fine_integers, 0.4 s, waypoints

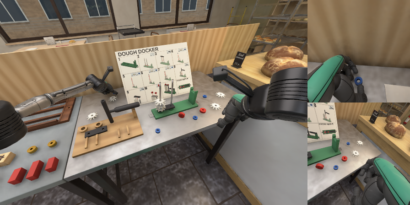R 498 -153 127, 12 23 -97, 87 -50 -1, 18, tips 17 24 107, 17 70 108, 7 44 74, -10 40 66, -22 39 60. L 779 399 9, 42 -31 -85, -59 -81 1, 18, tips 17 -24 106, 17 -70 108, 6 -44 75, -10 -40 66, -21 -39 60. Base. Head 10 24. Camera 213 16 418, 75 16 -64, 17 -98 -5
49821,-15253,12687,-25822,-14951,-3333,1781,1662,2388,10663,1700,6980,10826,653,4358,7412,-996,4015,6635,-2164,3871,5954,77878,39877,900,27293,-8824,7655,1798,1678,-2383,10638,1706,-7006,10772,633,-4358,7468,-997,-4007,6646,-2099,-3871,5981,0,0,0,1741,4184

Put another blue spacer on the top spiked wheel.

49792,-15249,12717,-25835,-14963,-3316,1766,1660,2394,10662,1700,6931,10817,655,4359,7422,-999,4022,6634,-2128,3908,5923,77930,39883,9,27311,-8816,7683,1826,1681,-2378,10640,1635,-6984,10722,633,-4426,7419,-982,-4012,6688,-2065,-3874,5980,-3,10,-3,1718,4186
